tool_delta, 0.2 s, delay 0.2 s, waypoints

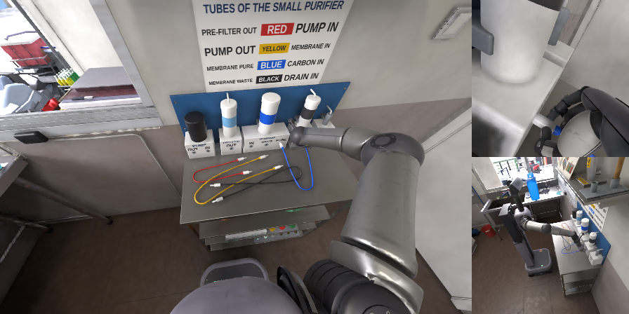R 328 569 524, -4 90 43, 99 -1 10, 2, tips 13 29 90, 15 49 92, 5 38 53, -9 36 47. Base. Head -8 52. Camera 607, 0 79 62, 100 0 0

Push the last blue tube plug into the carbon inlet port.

R496500498500500501498t504517491i503483489m500500500r500500500 B500500500 E505498
